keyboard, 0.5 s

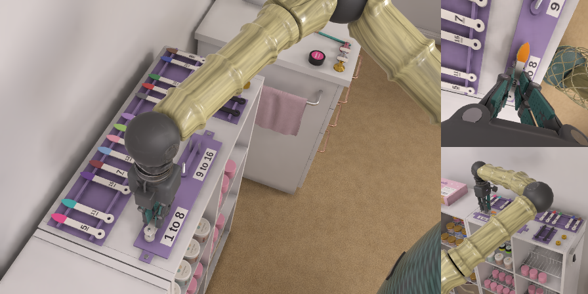R -55 805 445, 1 100 0, 94 -1 -35, 13. Camera 862, 7 79 60, 100 -9 0

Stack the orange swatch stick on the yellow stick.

> f12 x6
